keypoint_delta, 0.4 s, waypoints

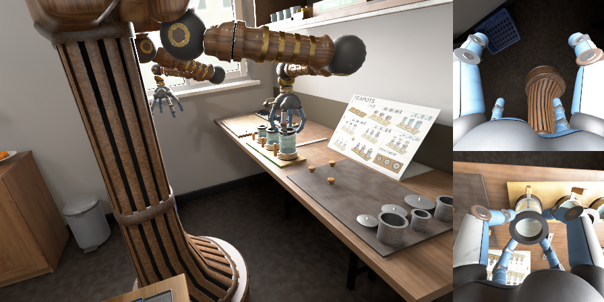R 254 405 1134, 0 100 -1, 41 0 91, 80, tips 0 -49 179, 50 0 179, 0 50 178, -49 0 179. L -445 361 1601, 0 100 0, 81 0 59, 195, tips 0 110 179, 110 0 179, 0 -110 179, -110 0 179. Base. Camera 570, -5 39 92, 99 12 0

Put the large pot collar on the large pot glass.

R500503499506500516493499489t500510497i484500495m500486496r517500495 L500500500 B500500500
